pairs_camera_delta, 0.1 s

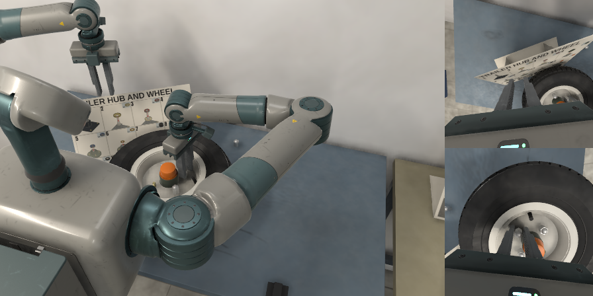R -114 70 1218, 0 70 72, -53 61 -59, 25. L -369 -181 1232, -1 69 72, 100 -4 5, 27. Base. Camera 1086, 1 -69 -72

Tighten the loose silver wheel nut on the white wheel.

R: position x=+0 y=-1 z=+0 rotation rx=+0.0 ry=-2.3 rz=-2.3 grip=+8 | L: position x=+0 y=+0 z=+0 | base forward=+0 left=+0 turn_left=+0.0
